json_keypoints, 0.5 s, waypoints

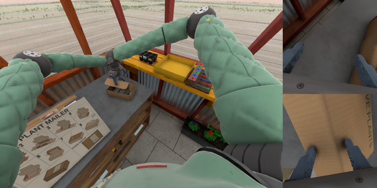R 769 37 976, -1 0 -100, 84 -54 0, 55. L 950 -29 880, -14 -57 -81, -94 33 -7, 95. Base. Head -13 47. Camera 146 -17 1479, 66 -15 -74, -22 -98 0
{"right": {"points": [769.2, 37.2, 1095.7, 736.8, 57.3, 975.8, 800.4, 16.9, 975.5]}, "left": {"points": [966.7, 39.4, 977.8, 895.7, -9.8, 876.7, 1004.0, -47.4, 884.2]}, "base": [0.0, 0.0, 0.000], "head": [-0.221, 0.822]}

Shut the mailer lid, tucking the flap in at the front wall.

{"right": {"points": [760.5, 38.8, 1084.7, 736.9, 53.2, 961.9, 801.6, 14.5, 968.2]}, "left": {"points": [947.8, -13.2, 957.3, 870.1, -32.4, 851.0, 969.0, -90.7, 851.2]}}
